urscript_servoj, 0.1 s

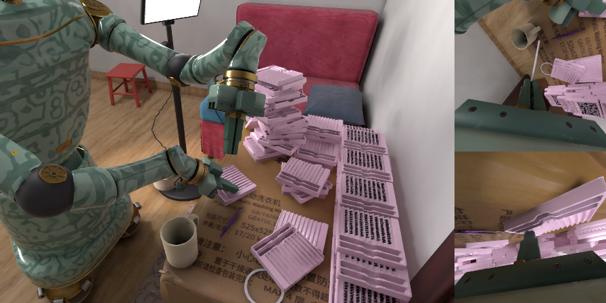R joints 86 5 -101 74 25 -49 88, 669 99 29, 66 42 -63, -53 85 0, 0. L joints 91 0 -33 65 101 -118 39, 700 -24 273, 6 -56 -82, 71 60 -36, 3. Torso joints 74. Camera 843 -445 606, -27 75 -61, 94 34 0
servoj([1.5076, 0.0887, -1.7652, 1.2913, 0.4353, -0.8612, 1.5438]) # right
rq_move(255) # right
servoj([1.5835, 0.0069, -0.5790, 1.1260, 1.7616, -2.0608, 0.6735]) # left
rq_move(248) # left
set_torso([0.074])

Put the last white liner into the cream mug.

servoj([1.5065, 0.0841, -1.7700, 1.2774, 0.4439, -0.8526, 1.5376]) # right
servoj([1.6018, -0.0530, -0.5915, 1.0602, 1.7404, -2.0492, 0.5501]) # left
rq_move(243) # left
